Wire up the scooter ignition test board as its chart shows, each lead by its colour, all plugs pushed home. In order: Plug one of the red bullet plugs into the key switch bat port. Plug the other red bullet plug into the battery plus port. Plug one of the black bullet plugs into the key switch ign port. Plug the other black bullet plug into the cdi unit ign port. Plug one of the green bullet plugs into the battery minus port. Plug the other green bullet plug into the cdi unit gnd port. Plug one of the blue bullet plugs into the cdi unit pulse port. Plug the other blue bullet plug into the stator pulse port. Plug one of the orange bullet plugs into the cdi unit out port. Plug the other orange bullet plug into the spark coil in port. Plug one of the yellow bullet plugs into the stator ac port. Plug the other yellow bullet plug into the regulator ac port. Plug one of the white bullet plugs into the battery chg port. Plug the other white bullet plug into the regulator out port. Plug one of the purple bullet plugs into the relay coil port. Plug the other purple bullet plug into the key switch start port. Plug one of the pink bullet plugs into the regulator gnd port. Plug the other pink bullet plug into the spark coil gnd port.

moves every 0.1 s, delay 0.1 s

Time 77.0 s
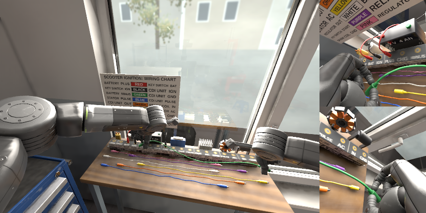C525 R598608334527595483555499583001t518534606i519557608m507544564r490542558l478542552e625553264 L478604363485599493544500410001t518466606i519443608m507456565r490458558l479458552e430538302

R494489515506511507500 L505491522509487487500
R495492517507510508500 L506492522510487487500
R495493517508509509500 L505493522510487487500
R495493518509509508500 L504492523511487487500
R494493517509510508500 L504492522511487488500
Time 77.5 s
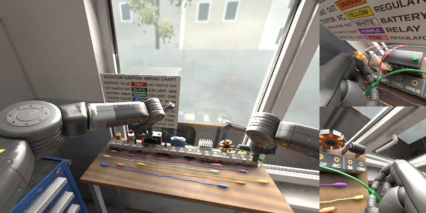C525 R595603343511599489570500571001t518534606i519557608m507544564r490542558l478542552e622551269 L482600375508599507563500422001t518466606i519443608m507456565r490458558l479458552e431541303

R494494517509510507500 L505494520512487489500
R495494517509510507500 L506498515513487489500
R495493518510509507500 L506503509513488489500
R495493518510509507500 L506507502514489489500
R494493517510509506500 L506511498515490489500
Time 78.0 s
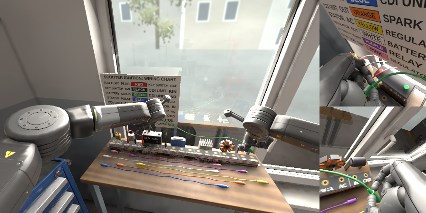C525 R592601353498600503581500558001t518534606i519557608m507544564r490542558l478542552e620551272 L486599385523592530579500438001t518466606i519443608m507456565r490458558l479458552e433544304

R494494517510510506500 L506513495515490490500
R495494517510510505500 L507513495515490490500
R494494518510510505500 L507513495516490491500
R493494517511509505500 L507514495516489492500
R490497515511509505500e493499509 L507514495516489492500
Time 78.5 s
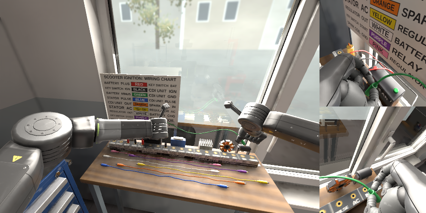C525 R589598363490597521590500544001t518534606i519557608m507544564r490542558l478542552e618552277 L490605385531576557588500453001t518466606i519443608m507456565r490458558l479458552e433549305

R486501511512509504500 L507513495517490492500
R480506508512508504500 L507513496517490493500
R474511504512508504500 L506513497516490494500
R470514503512508504500 L506514498514491496500
R469515502513508503500 L504514501510494497500
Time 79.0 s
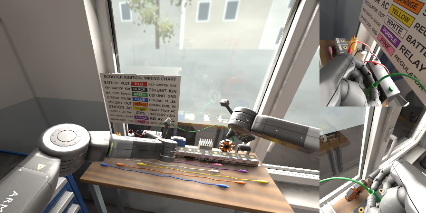C525 R581600369487590542595500530001t518534606i519557608m507544564r490542558l478542552e614553281 L493611384526553580595499469001t518466606i519443608m507456565r490458558l479458552e440558306

R470515502513507503500 L503514504506497498500e513524500
R471515502512507503500 L501513507503498499500e507526499
R475512502510506502500 L501512507e504524498
R482508501507504501500 L500508506e503517498
R489504499504503501500 L500504503e501511498
